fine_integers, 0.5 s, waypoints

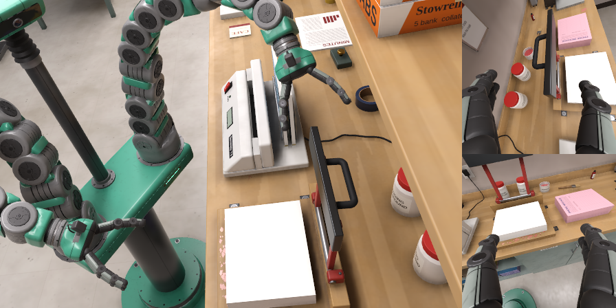R 456 -262 1167, 80 37 -48, 39 -92 -7, 126, tips 0 -75 146, 12 74 147, -12 74 147. L 708 174 1306, 62 -46 -64, -76 -55 -34, 126, tips 0 75 145, 12 -74 147, -12 -74 147. Camera 1016 -474 1965, -46 51 -73, 84 52 -16
45605,-26232,116668,-24570,-4493,-14392,12610,0,-7488,14559,1151,7362,14674,-1152,7362,14674,70785,17433,130579,23700,-14517,12965,12610,0,7514,14545,1151,-7408,14654,-1151,-7407,14654

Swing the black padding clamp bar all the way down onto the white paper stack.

45602,-26224,116676,-24550,-4506,-14387,12610,0,-7487,14560,1152,7361,14675,-1151,7361,14675,84513,10970,133549,26470,-17627,13108,12610,0,7515,14544,1152,-7410,14652,-1152,-7410,14652
